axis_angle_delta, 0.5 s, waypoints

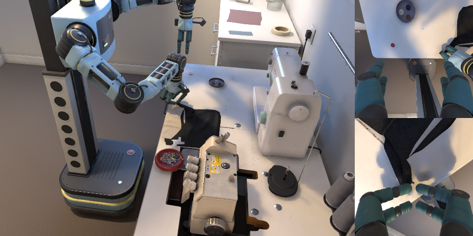R 418 -42 5, -4 3 -100, -67 -74 1, 5, tips 19 -10 110, 19 11 109, -19 11 109, -19 -11 109. L 441 139 218, 0 0 -100, 0 -100 0, 112, tips 19 66 131, 19 -66 131, -19 -66 131, -19 66 131. Camera 571 -1220 839, -9 79 -61, 99 13 3

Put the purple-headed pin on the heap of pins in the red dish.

right position: -0.1 0.0 -1.3; rotation: 0.66 -0.73 0.17 0.1; gripper: 0.5; index: 0.0 0.1 0.0; middle: 0.0 0.1 0.0; ring: 0.0 0.0 0.0
left rotation: 0.91 0.40 -0.09 0.1
